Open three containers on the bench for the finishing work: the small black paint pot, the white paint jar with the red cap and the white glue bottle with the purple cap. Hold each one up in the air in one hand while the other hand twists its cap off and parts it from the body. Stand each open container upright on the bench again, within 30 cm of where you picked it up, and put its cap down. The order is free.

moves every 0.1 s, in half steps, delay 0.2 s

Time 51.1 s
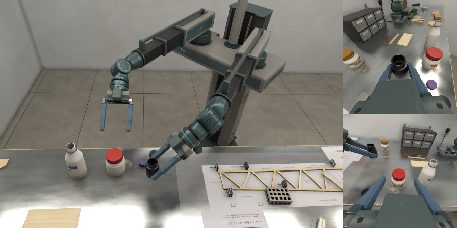C542 R459661400504547412400500496080e471630476 L490665362428554457449500586042e548630411

R502552502498500500500e501546496 L502554502e496546497
R502548502e502544498 L502550502e497544496
R500546502e500544498 L502546502e500544498
R500546502e500544498 L500544502e500544498
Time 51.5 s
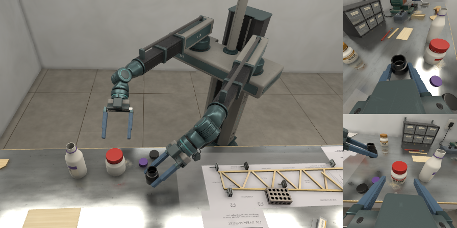C542 R459672400503549413400500496080e471639476 L490676362429556458449500586042e548639411

R500544502e500544498 L500544502e500544500
R502542502e500544500 L501542504e500544500
R501536504e500544502 L501534504e502544502
R501522504e500532502 L500520502e502532502
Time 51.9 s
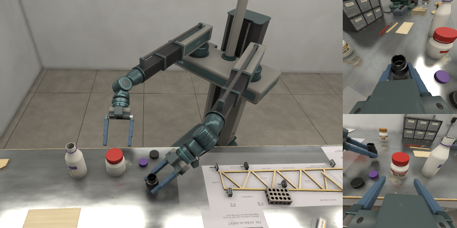C542 R459681400503548413400500496080e471650476 L490686362428556458449500586042e548650411

hold
hold
R503500492502500500500 L502498502500500498525
R503502479
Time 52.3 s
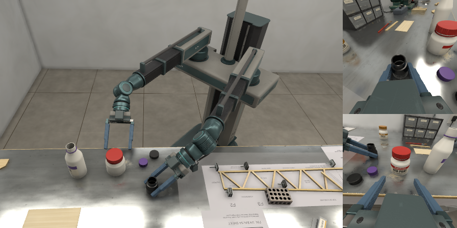C542 R459686400503547412400500496080e471656476 L490690362427554457449500586042e548656411

R505504461504500499500
R505506449504500501500
R504504443
R503502447502500500500 L500498502
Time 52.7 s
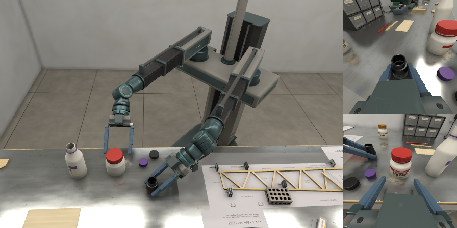C542 R460687394504549413400500496080e471656472 L490690362428554457449500586047e548656411

R504500455502500500500
R501500466 L503496504
R501498478 L511494509
R502496488500500500460 L526490517498500502500
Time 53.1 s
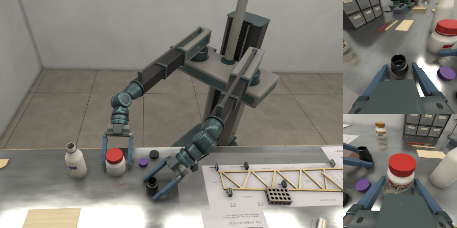C542 R461688383503551414400500496080e471656460 L490690362428554457449500586067e548656411

R501496496500500500460 L551484532497502506500
R500496500500500500460 L571478547495502509500
L584472555496500513500
L587466561501500520500
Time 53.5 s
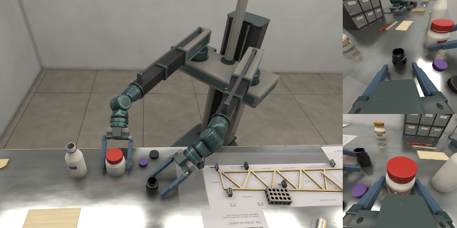C542 R461689380503551414400500496080e471656456 L498689367426551457449500586067e554656415

R502496502500500500460 L576462558516506528500
R502496502500500500490 L559460549527512533500
R500496502500500500490 L524460515526516531500
R500496502500500500490 L493464481520516526504
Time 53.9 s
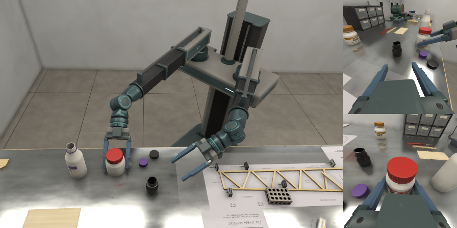C542 R461689380503551414400500496067e471656456 L515682379417541462453486587067e574656427

L482474470512512517500
L487482480507508509500
hold
L498494498500500502500
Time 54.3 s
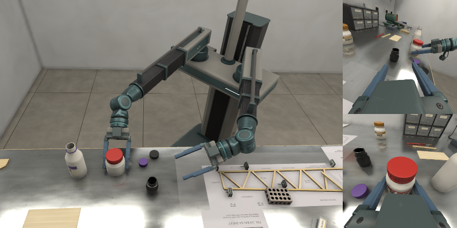C542 R461689380503551414400500496067e471656456 L515676376409532475465468588067e580656417

hold
L500496502
hold
hold
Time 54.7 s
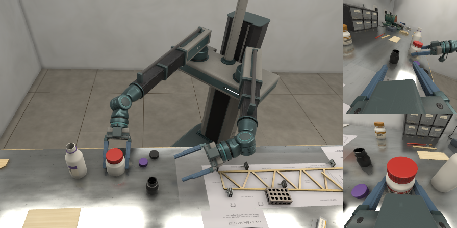C542 R461689380503551414400500496067e471656456 L515676375408531476466467588071e580656414

hold
hold
hold
hold
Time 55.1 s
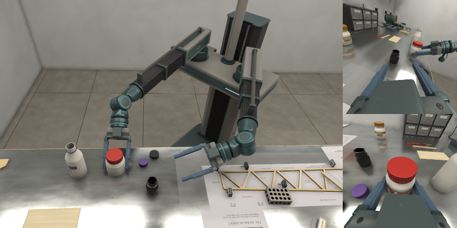C542 R461689380503551414400500496067e471656456 L515676375408531476466467588071e580656415

R500492502 L500494502
R500484502e500488500 L500484502e500488498
R501470504e500476500 L500472502e500476498
R501458504e500464500 L500458502e500464498
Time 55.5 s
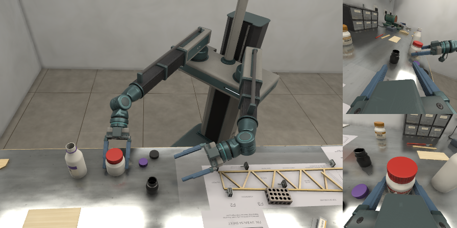C542 R461688380503551414400500496067e471656456 L515675375408531476466467588071e580656414

R501446504e500458502 L500448502e500458500
R500436502e499454504 L501438504e502454500
R500438502500500500500e499456504 L501440504e502456500
R500442502e500456502 L500444502e500456498
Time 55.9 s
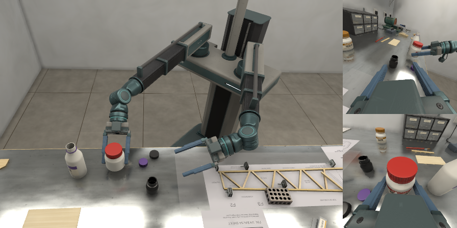C542 R461680380503551414400500496067e471649456 L514667375408530476466467588071e580649414

R500446502e500456500 L500448502e500456498
R501444504e500456500 L500446502e500456498
R501444504e500456502 L501444504e500456500
R501446504e500456500 L500448502e500456498
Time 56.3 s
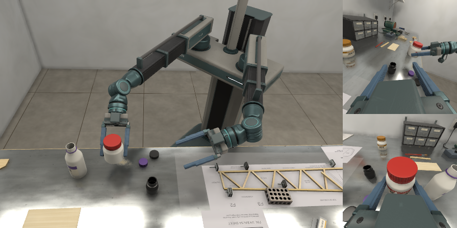C542 R461669380503550413400500496067e471639456 L515656375408529476466467588071e580639414

R500444502e500456500 L500446502e500456498
R500446502e500456498 L500448502e500456498
R500446502e500456500 L501448504e500456500
R501448504e500456500 L501448504e500456500
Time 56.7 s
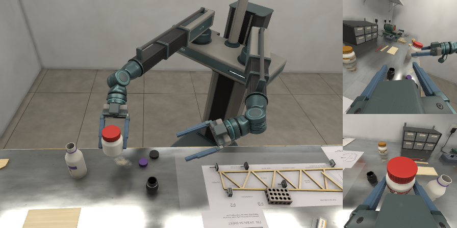C542 R461659380503550413400500496067e471629456 L514646375407529476466467588071e580629414

R501454504e500456498 L501454504e498456498
R501466504e499464496 L500466502e498464498
R502480502e499482496 L500482502e498482498
hold
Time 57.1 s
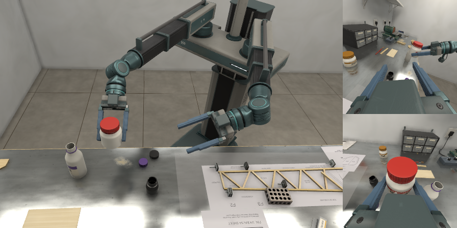C542 R461650380503551414400500496067e471619456 L515637375408530476466467588071e580619415

R500496502
hold
hold
R509504505504496503500 L502504502491506493500
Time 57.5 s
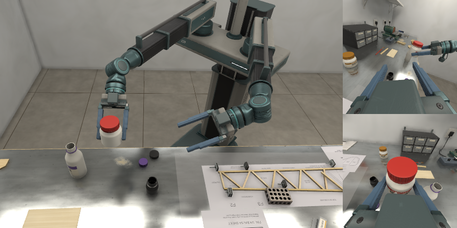C542 R461649380503551414400500496067e471616456 L514636375408531476466467588071e580616414

R523516505511492509500 L504516501482516486500
R543534504520486513500 L506530499467532476500
R561548506529478518500 L508544497451548468500
R574558508535468522500 L508550497443560465500
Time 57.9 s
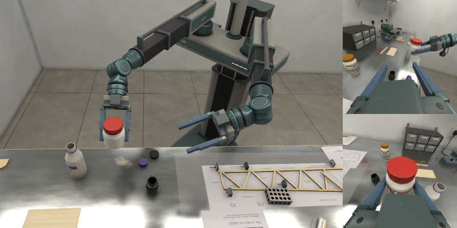C542 R464652380505556417400496492067e472616455 L515639375409535480471478593071e580616413

R582562509541462521500 L510550497441568470500
R586558511541460519500 L510542499442574475500
R586550513541458517500 L510536499445576483500
R586542513538454513500 L506528501448580491500
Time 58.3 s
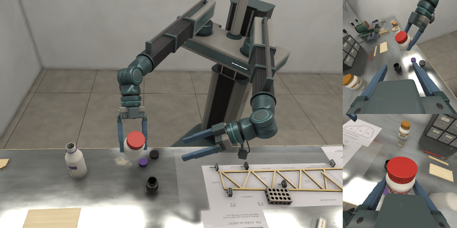C542 R480665381512577437407487466067e481616446 L517650373415552502516521596071e577616399

R580532511536456509500 L504522503453582496500
R570522511531460506500 L503516506456584504500
R556512511525468503500 L499510510461582509500
R538504509516478500500 L494506515469572510500
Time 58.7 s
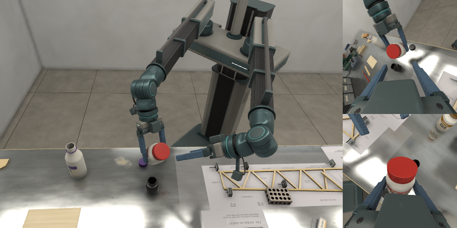C542 R498674383520592466425492435067e492616431 L518656373428563528566550557071e572616382

R523500507508486499500 L488504518477558509500
R511496505 L484504518485536506500
L486502516492516501500
L493498511496504501500
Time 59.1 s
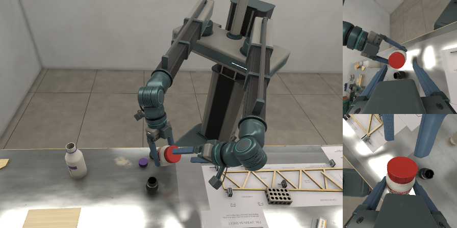C542 R506676384524595479436500424067e497616422 L516659375442566547578562509071e562616371

L497496504498502500500
hold
hold
hold
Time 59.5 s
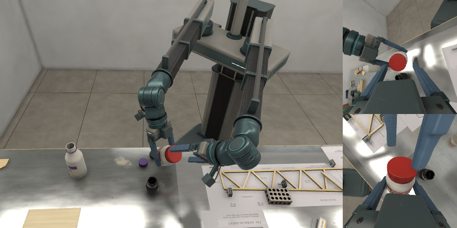C542 R506676384524595479435500424067e498616422 L515659377444568548578562503071e559616371

hold
L501494504
hold
L499494504
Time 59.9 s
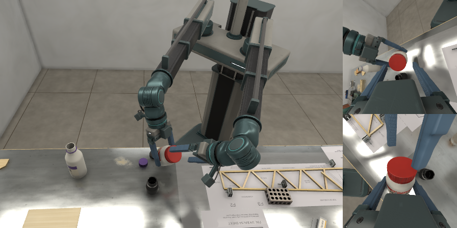C542 R506676384524595479435500424067e498616422 L515659377444568548578562503071e559616371

hold
hold
hold
R501496504502500500500 L487498508498500498500
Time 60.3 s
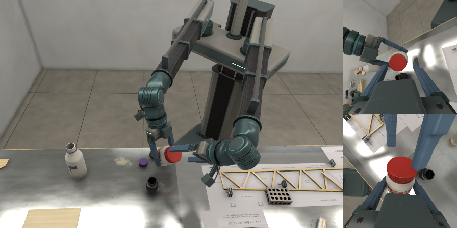C542 R506676384524595479435500424067e498616422 L515659377444567548578563504071e559616371

R501496504502500502500 L476502513496502499500
L476506515493502495500
L486510514493500493500
L489510512493500493500
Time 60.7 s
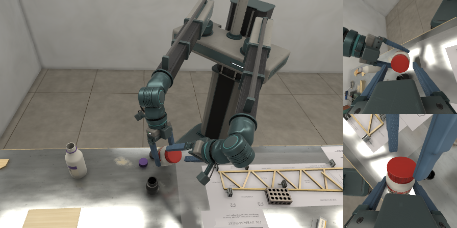C542 R506677385523595480435500424067e498616422 L511660378445569547579562502071e556616372

L491508511493500493500
L493506509495500495500
L497502506
L499498504498500498500
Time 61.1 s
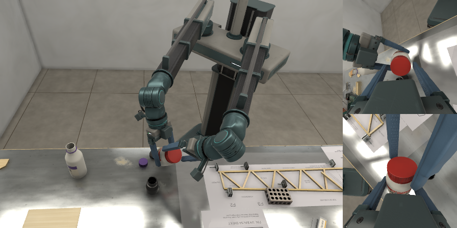C542 R506677385523595480435500424067e498616422 L509663380448574544582558499071e552616376

hold
hold
L500494502500500500460
L500494502500500500460
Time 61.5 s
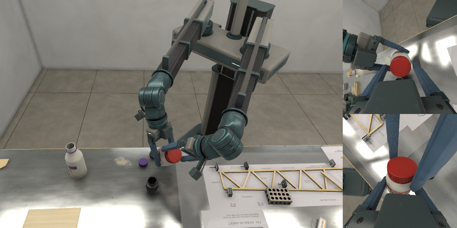C542 R506676385523595480435500424067e498616422 L509664381449575543582557498071e551616377

L501496504500500500460
L501496504
hold
L500494502500500500460
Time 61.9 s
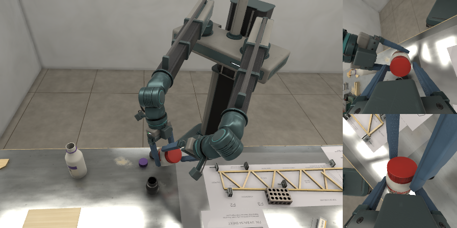C542 R506676385523595480435500424067e498616422 L509664381449575543582557498070e551616377

L498494502500500500490
L498494502500500500490
L498494502502496500490
L500494502513480490500
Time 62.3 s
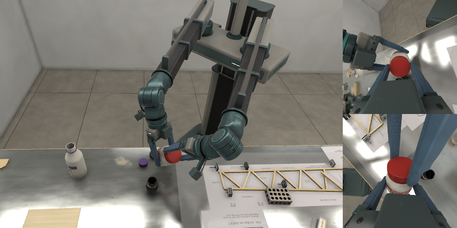C542 R506676385523595480435500424067e498616422 L509664381450575543583556498056e551616377

L498494502527458478500
L498494502542436464500
L498494502553422457500
R500494502 L500494502556414452500
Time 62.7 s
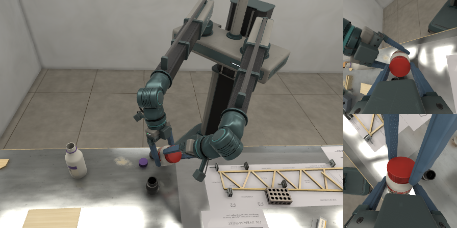C542 R506676385525595482437502422067e497616421 L509664381450575543586547520056e551616377

L501494504554418454500
L499494504554418454500
L498494502554418454500
L498494502554420454500
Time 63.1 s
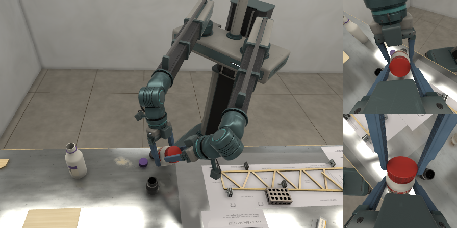C542 R506676385523595480435500424067e498616422 L509664381449575543563498578056e551616377

L499494504554420454500
L499494504554418454500
L499494504554418454500
L499494504554418454500
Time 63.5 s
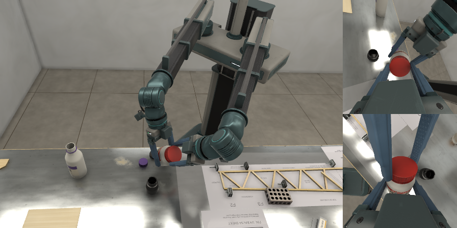C542 R506677385523595480435500424067e498616422 L509664380450575543501451587056e551616377

L499494504552420455500
L499494504552420455500
L499494504552420455500
L499496504552420455500
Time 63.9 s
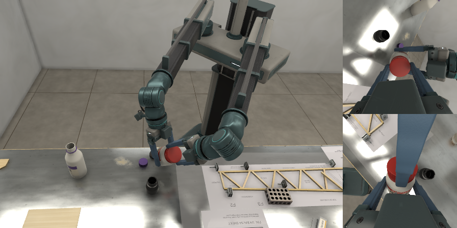C542 R506677385523595480436500423067e498616422 L509664380449575543439434543056e551616377

L499496504554418454500
L499496504554418452500
L497496504554418452500
L497496504554418454500
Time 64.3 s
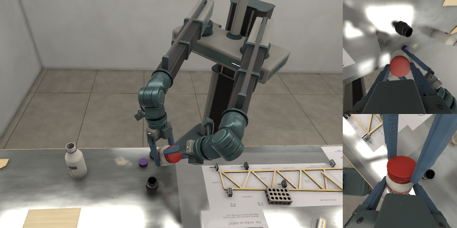C542 R506677385523595480436500424067e498616422 L509664380449575543414457474056e551616377

L499496504552418455500
L499496504552418453500
L499496504552420455500
L497496504552420455500
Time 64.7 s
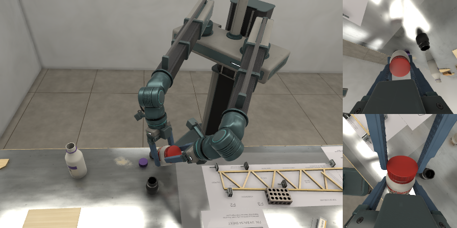C542 R506677385523595480436500424067e498616422 L509664380449575543441507419056e551616377

L497496504554418452500
L497496504554418452500
L497496504552420455500
L499496504545432460500
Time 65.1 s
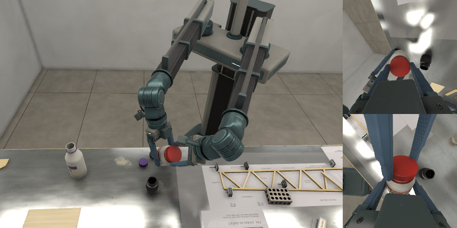C542 R505677385523595480435500424067e498616422 L509664380449574543504552415056e551616377

L499496504534448469500
L501494504520470485500
L502490502508490497500
L504486499504498503500
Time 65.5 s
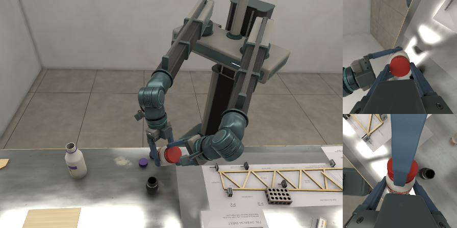C542 R506677385523595480435500424067e498616422 L509664380449574543552567447056e551616377

L506484497505500505500
hold
L502492502
hold
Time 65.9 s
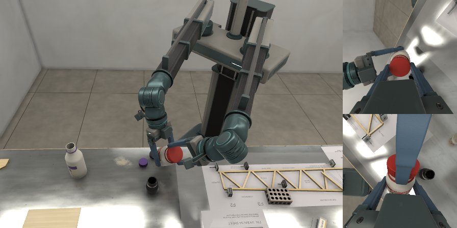C542 R506676385523595480435500424067e498616422 L510662379447572545552570451056e553616375

hold
hold
L506490497501500504500
L515486490503500506500
